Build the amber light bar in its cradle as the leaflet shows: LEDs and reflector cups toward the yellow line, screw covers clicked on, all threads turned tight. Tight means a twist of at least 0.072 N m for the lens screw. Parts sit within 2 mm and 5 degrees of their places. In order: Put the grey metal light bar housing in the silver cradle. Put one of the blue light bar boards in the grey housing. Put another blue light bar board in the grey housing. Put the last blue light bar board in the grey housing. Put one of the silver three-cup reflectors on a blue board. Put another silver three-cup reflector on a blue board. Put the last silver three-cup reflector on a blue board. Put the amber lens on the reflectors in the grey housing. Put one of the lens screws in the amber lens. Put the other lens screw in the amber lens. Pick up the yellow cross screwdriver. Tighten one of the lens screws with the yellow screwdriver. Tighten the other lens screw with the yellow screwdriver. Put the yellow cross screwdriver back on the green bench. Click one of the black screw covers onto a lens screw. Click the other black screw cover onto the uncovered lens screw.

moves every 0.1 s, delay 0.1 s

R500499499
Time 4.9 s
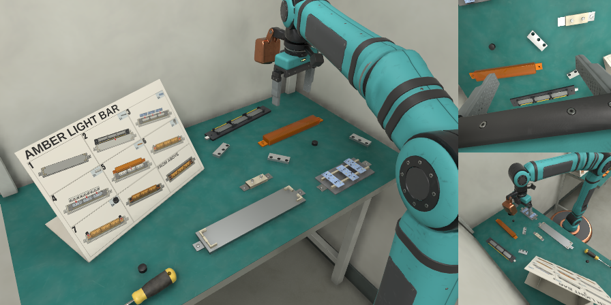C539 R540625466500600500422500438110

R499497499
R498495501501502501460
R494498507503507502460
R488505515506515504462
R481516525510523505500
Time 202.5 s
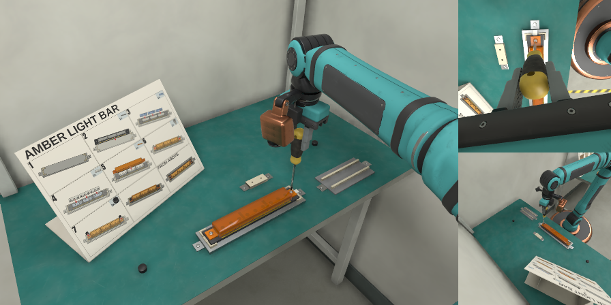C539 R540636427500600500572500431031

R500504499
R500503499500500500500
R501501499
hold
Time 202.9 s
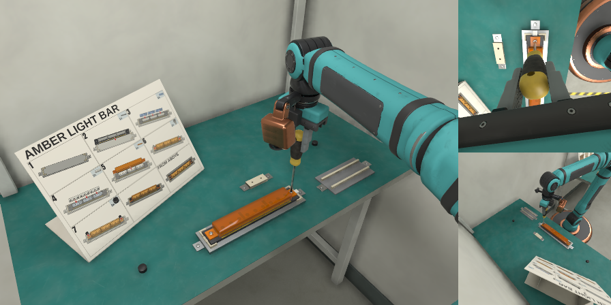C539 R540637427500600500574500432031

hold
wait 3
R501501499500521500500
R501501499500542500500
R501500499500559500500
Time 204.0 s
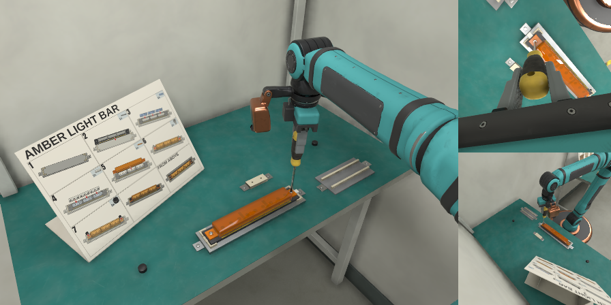C539 R540638427500600500497500400031

R501500499500563500500
R501500499501563500500
R501500498501563500500
R501500498501563499500
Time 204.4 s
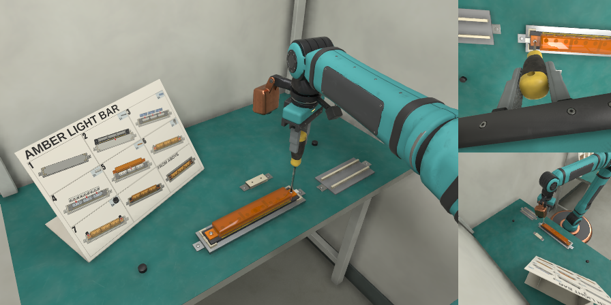C539 R540638427500600499429499429031

R501500499500563499500
R500500499500563499500
R500500499500563500500
R500500498501563499500
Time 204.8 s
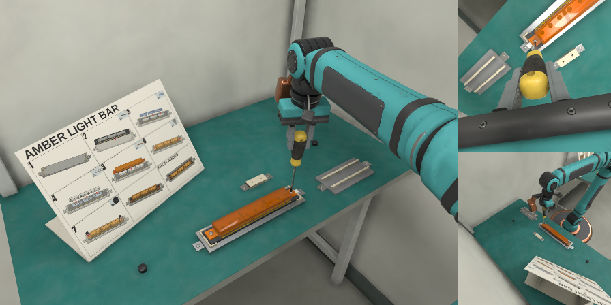C539 R540638427500600499400500497031

R500500498501563500500
R500500499500563499500
R500500499500563500500
R500500499500562500500
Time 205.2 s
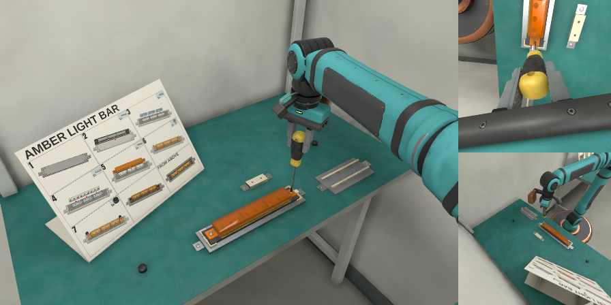C539 R540638426500600500425500567031

R500500499500562500500
R500500499500557500500
R500500499500551499500
R500500499500542499500
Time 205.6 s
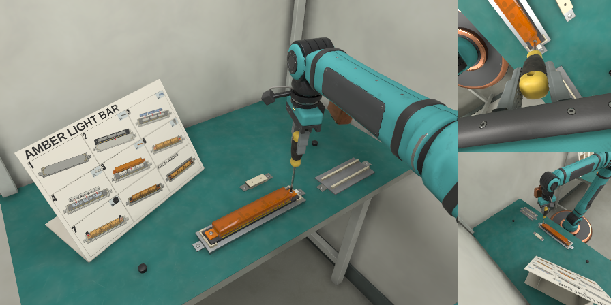C539 R540638426500600500488500599031

R500500499500535500500
R501500499500525500500
R501500499500518500500
hold
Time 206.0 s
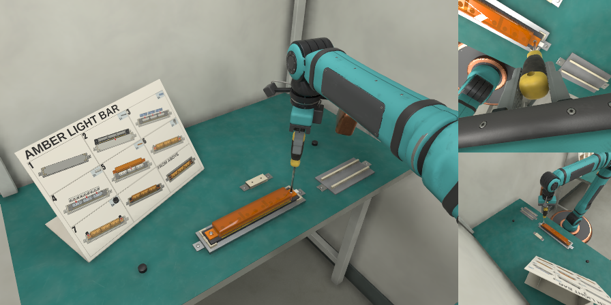C539 R540638426500600500526500597031

R501500499500505500500
hold
hold
R500500499500496499500
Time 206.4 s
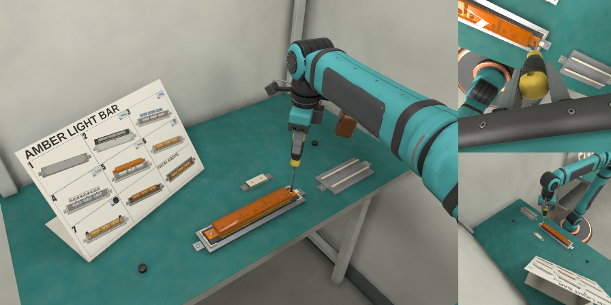C539 R540638426499600500532500595031

R500500499500492499500
R501499499500492499500
R501497499500494500500
R501494499
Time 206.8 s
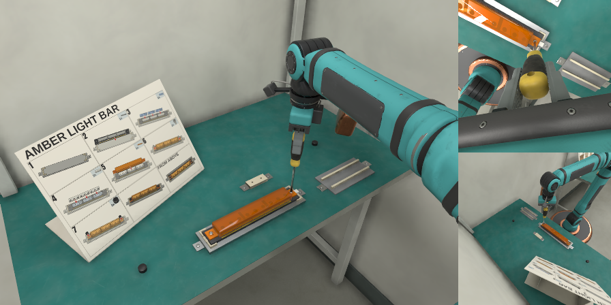C539 R540638426500600500525500597031

R501491499
R500487498500499499500
R498485497500496499500
R491480492500487498500
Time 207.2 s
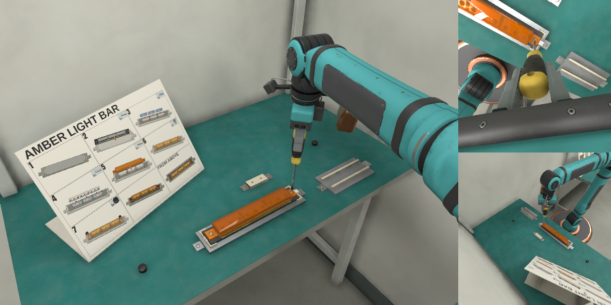C539 R540635426500600500523500597031

R483478486499476496500
R474479477500463493500
R467484472501455491500
R462490468502450491500
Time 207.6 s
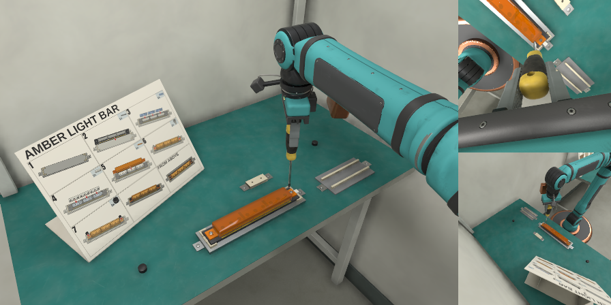C539 R534628421506600501493500600031

R460494467503449491500
R459497466504448492500
R459499466506448493500
R458502466507448494500
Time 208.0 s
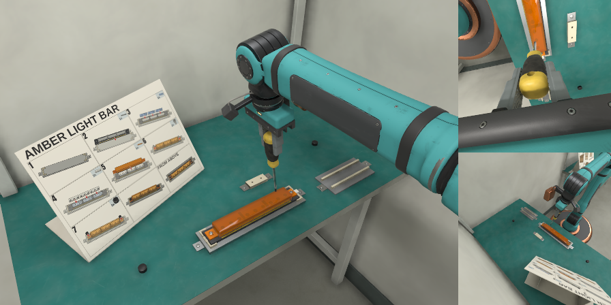C539 R520626410514598511437500577031

R458504466508448495500
R457504466509448497500
R456505465509448498500
R455506465510448500500
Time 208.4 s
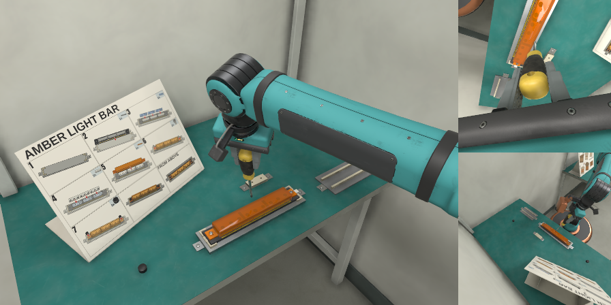C539 R506628398509595529403501526031

R455508464509448501500
R455509464509448503500
R455509464509448505500
R455511463508448507500
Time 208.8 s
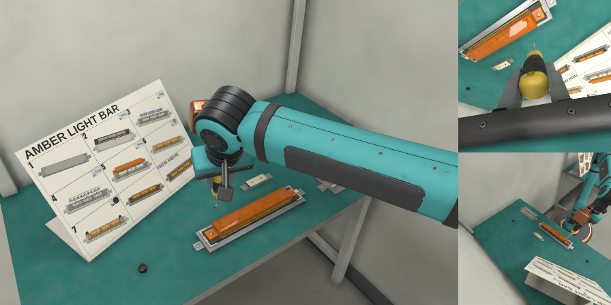C539 R490631386487592538407502464031

R455511463508448508500
R455513463506448509500
R456513464505449509500
R459514466504452509500
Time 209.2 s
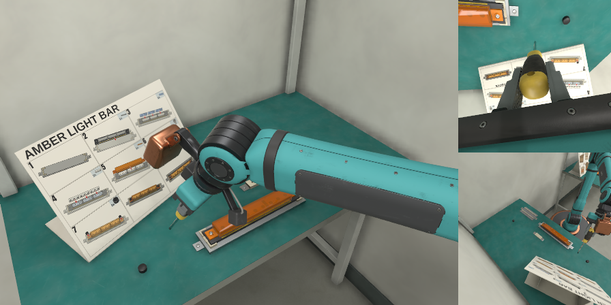C539 R475635373458586529445501417031

R462515468502455510500
R464516470501457510500
R466517472499458510500
R466519472499458509500
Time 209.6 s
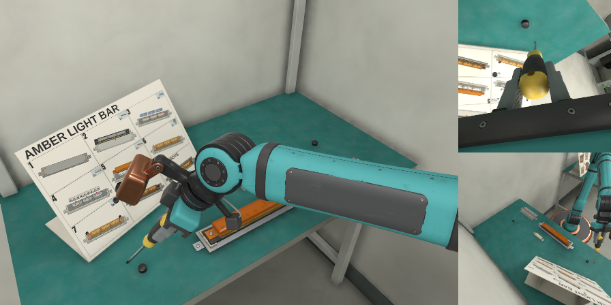C539 R462641361441580503496501400031

R468522473497457509500
R472525476497460508500
R478526481496464507500
R486523487496473505500
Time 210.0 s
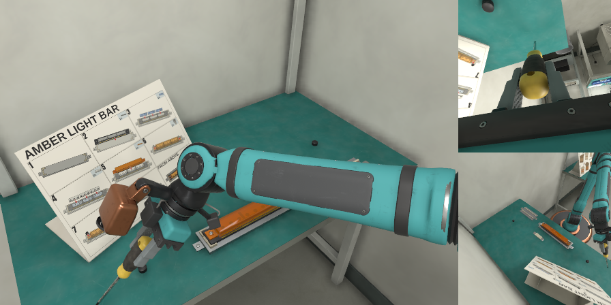C539 R452649352440574471544501410031

R492517492497482504500
R498510497498491502500
hold
R501500500
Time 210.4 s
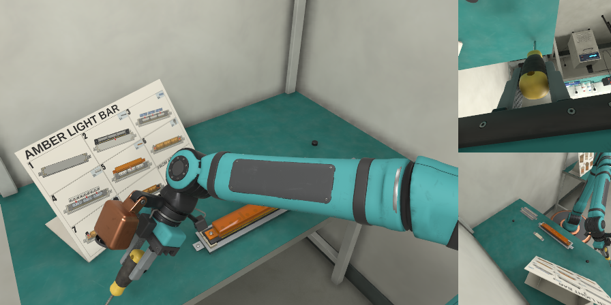C539 R449655349444571457562501422031

hold
hold
R502501501500500500507
R504505502
R507509505
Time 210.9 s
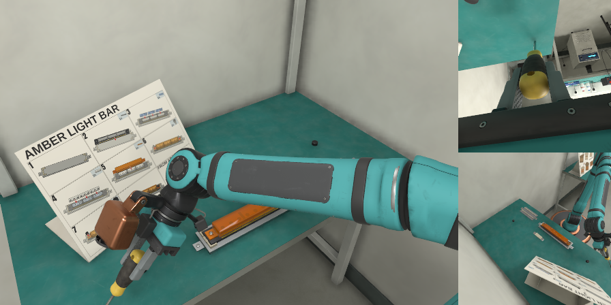C539 R449655350445571456562500422031

R510514507
R512519509501500500507
R514524510
R514528510
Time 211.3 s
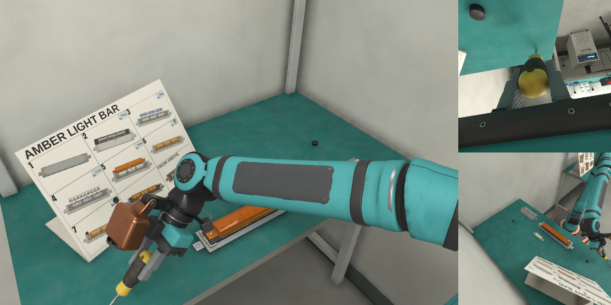C539 R452660352444570456563501422032

R514530509
R512532508
R510532506
R508530505
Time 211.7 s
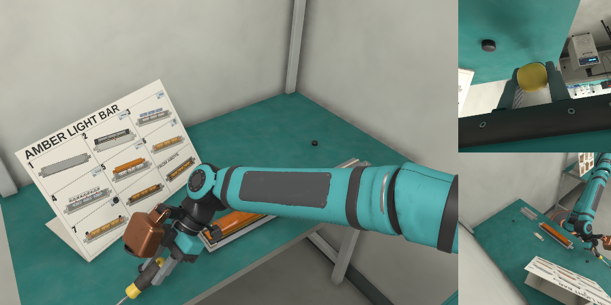C539 R456671356444570456562501422032

R506527504
R505520502
R503513501
R502506500
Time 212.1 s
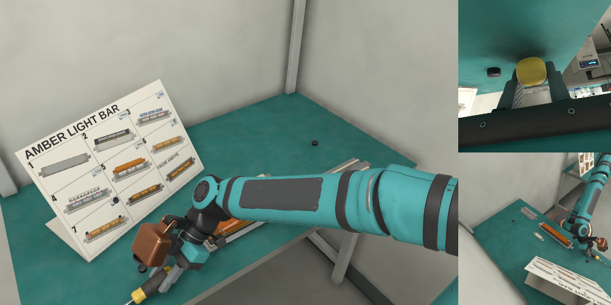C539 R458680357444570456562501422032

R501502500500500499500
hold
hold
hold
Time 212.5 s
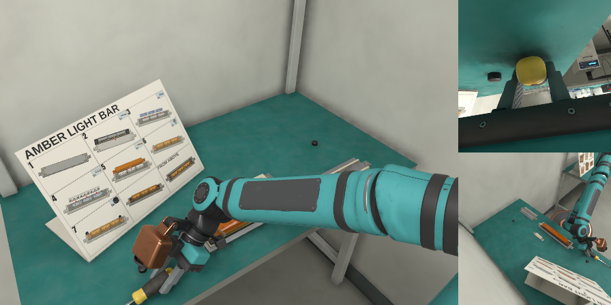C539 R458681357445571456563500422032

R500500499501500500518
hold
hold
hold
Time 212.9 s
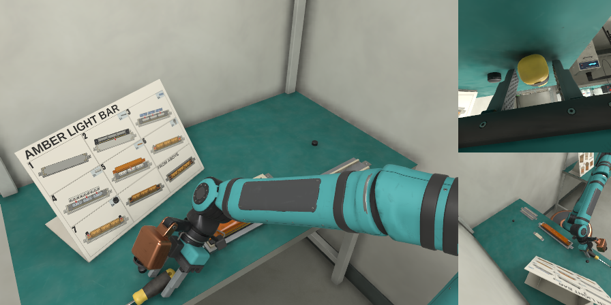C539 R458681357445571456563501422050

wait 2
R501495500
R501489500
R501479501500502500500
R500470503501505499500
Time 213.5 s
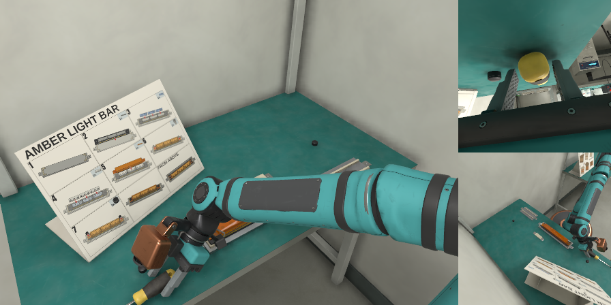C539 R458680357445571456562501422050

R499464510502513496500
R497464517504521493490
R495475524505528491500
R492486527505530490500
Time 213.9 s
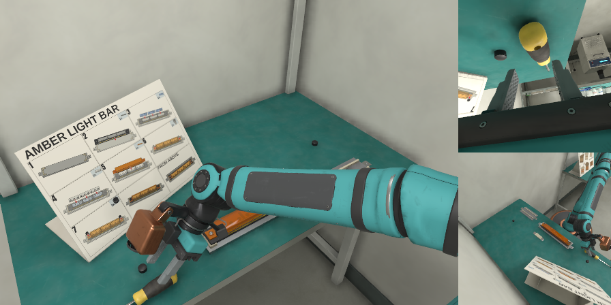C539 R458669360443574465552500415040

R488501524504527491500
R485509518502522492500
R486513510502515495500
R489512504
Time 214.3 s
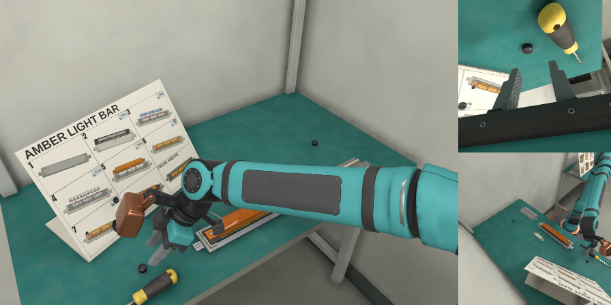C539 R454667368444582487523500403040

hold
R499503499500501500500
hold
hold
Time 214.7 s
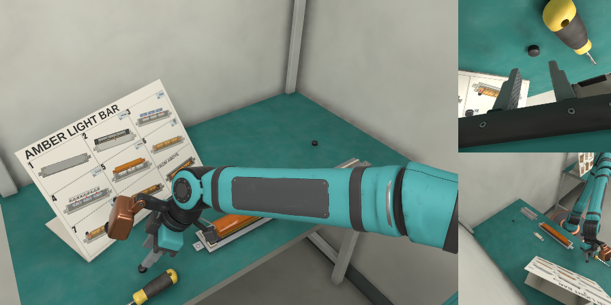C539 R451671369445583492516501401040

hold
R497501499
R493504498
R489510498
R487517497
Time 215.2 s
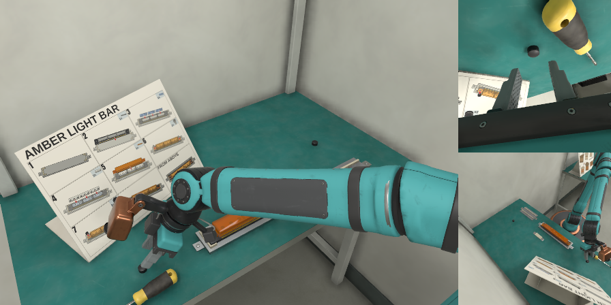C539 R450671369445583492515500401040

R489520498
R493520498
R498515499
R500510499
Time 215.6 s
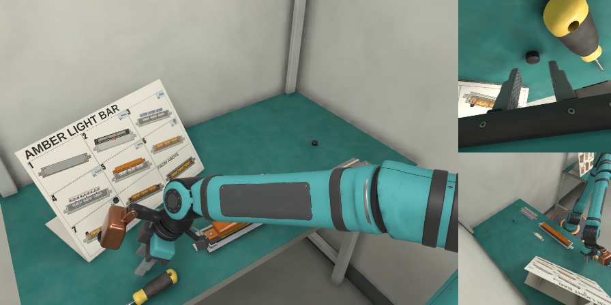C539 R446678368445583492516500401040

hold
hold
hold
R501499500500500500460
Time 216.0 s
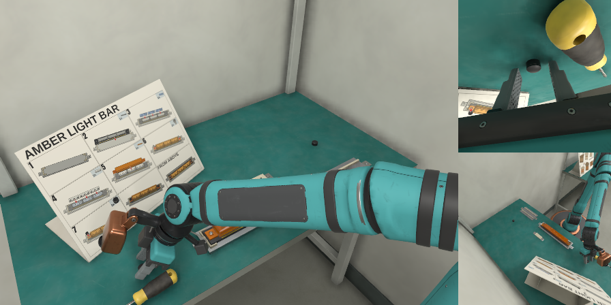C539 R446681368445583492515500401040

hold
hold
hold
hold
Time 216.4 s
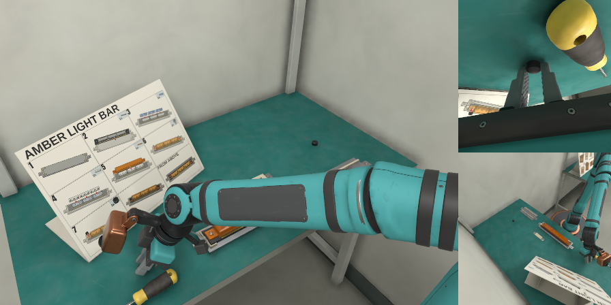C539 R446681368445583492515500401019

hold
R501494499
R501488499
R503477500500499500500
R506468503500498500500
R516460508500495500500
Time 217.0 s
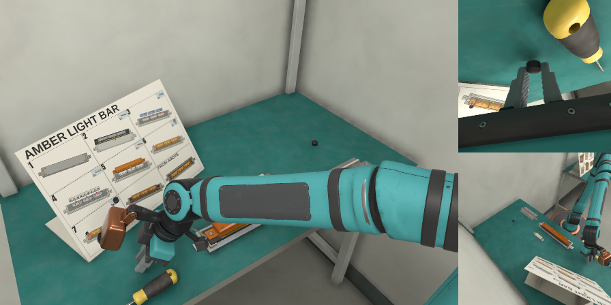C539 R446677368445583491516500401019

R526459513500491500500
R538466519500488500500
R546476523500486500500
R551488526500485500500
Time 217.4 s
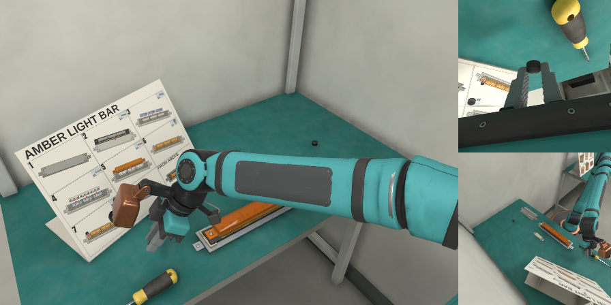C539 R455664373446583486526500404019

R553495526500484499500
R553504527500484499500
R551510526500484499500
R545517523500486499500
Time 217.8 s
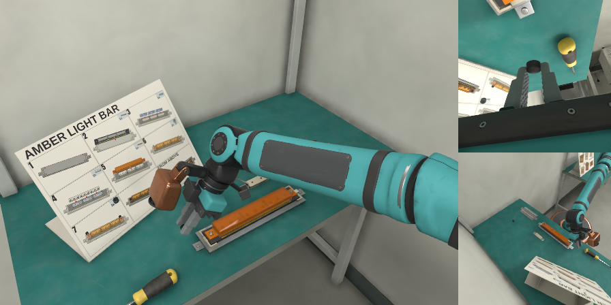C539 R473662383449583476544501410019

R536520517500488499500
R523520510501492499500
R512517505501495499500
hold
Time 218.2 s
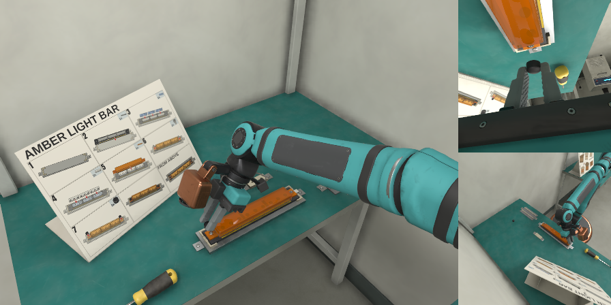C539 R483668389453583470555501416019

R501505500
hold
hold
hold
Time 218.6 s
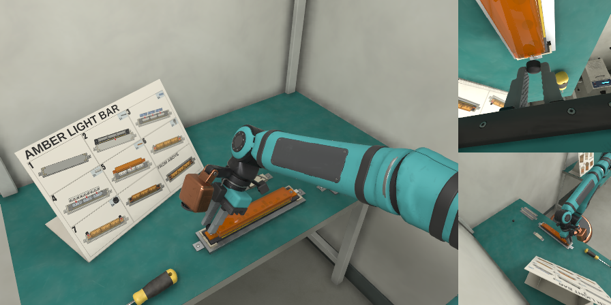C539 R484671389454583470556501417019

R501501500
R501503500
R501506500
R501508499
R501508499
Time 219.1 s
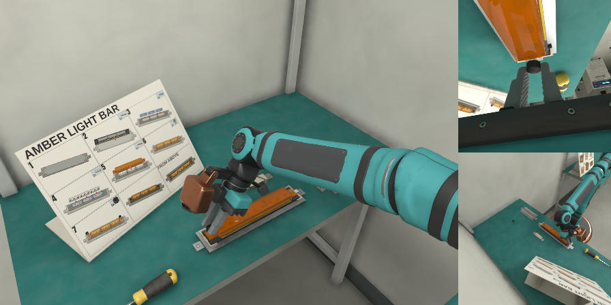C539 R485672389454583470556501417019

R501508499
R500506499
R500506499
R499506498
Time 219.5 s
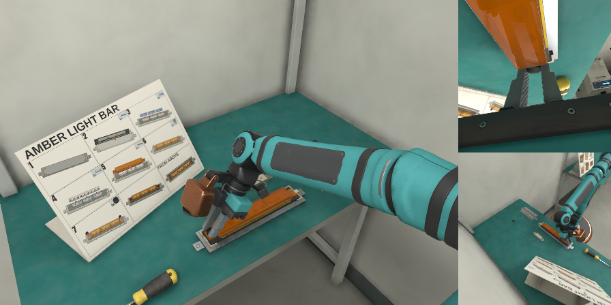C539 R485675389454583470556501417019

R499506498
hold
hold
hold
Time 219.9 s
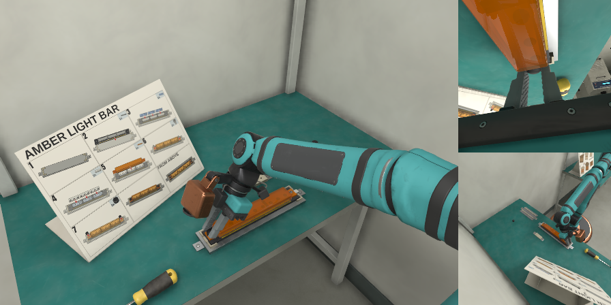C539 R485676389454583469556501417019

R499502499
R500499499
R500498499
hold
hold
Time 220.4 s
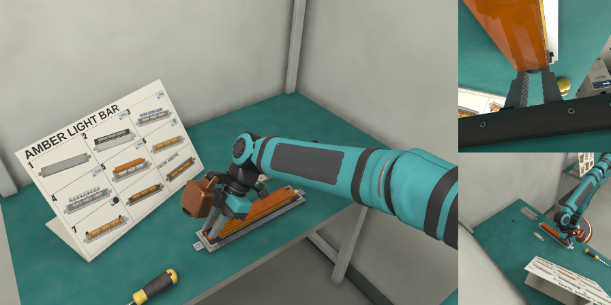C539 R485676389454583469556501417019

hold
R500498499499500500515
hold
hold
hold
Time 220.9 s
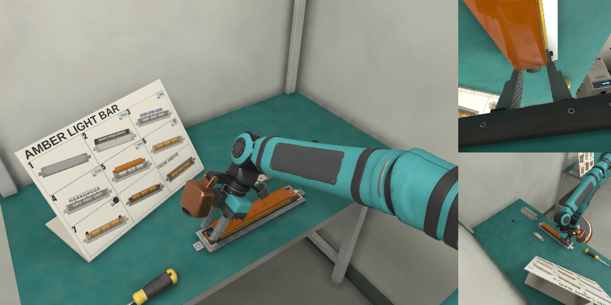C539 R484675389454583469556500417034

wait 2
R501494500
R502488501500501500500
R508478507501506500500
R515472515500512500506
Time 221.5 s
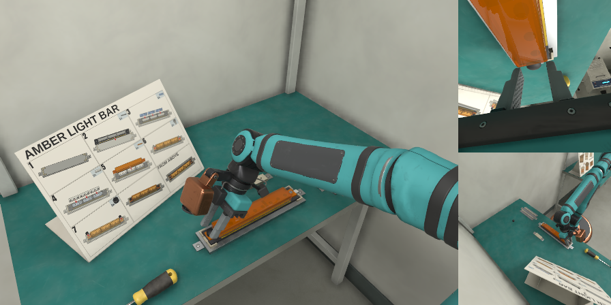C539 R485673390454583469556500417034

R527471528500521501500
R537475540500528501500
R545481548500533501500
R548486552500535500500
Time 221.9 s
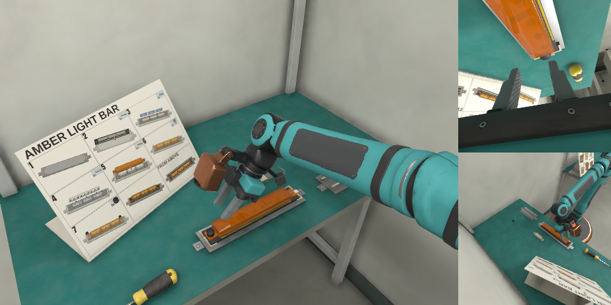C539 R494664400447583481533500406040

R549491553500536500500
R550494554501536500500
R551496553501535500500
R552498554501535500500
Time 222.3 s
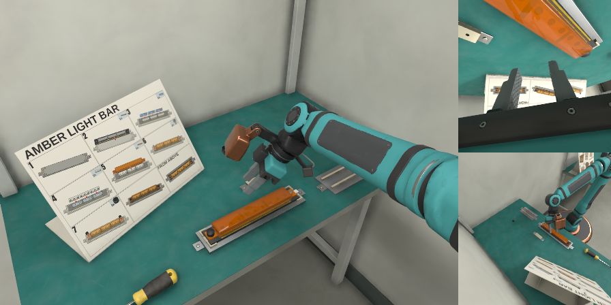C539 R510661419443582504492499400040

R552499554501535499500
R552500555501535499500
R552501554501535499500
R553502554502535500500
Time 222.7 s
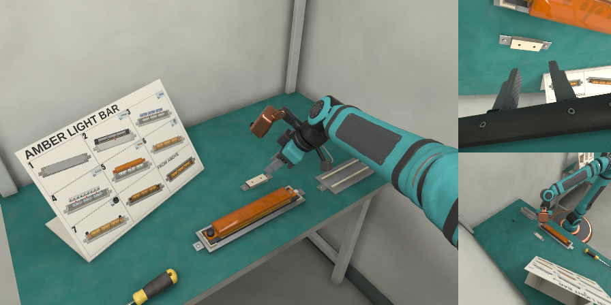C539 R527661438449582526453499412040

R553503554502535500500
R553504554502534500500
R552505554501534499500
R551507554501535499500
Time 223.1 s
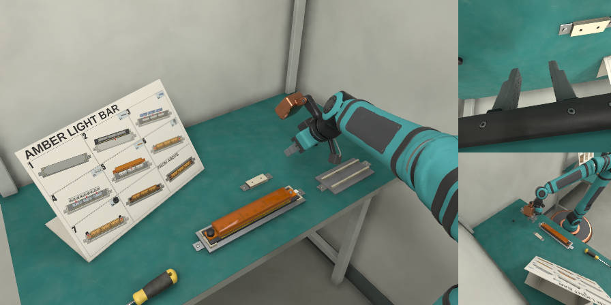C539 R545662456463582545422499438040

R550509554501535499500
R548512553502534499500
R541514548502531499500
R533516540502527499500
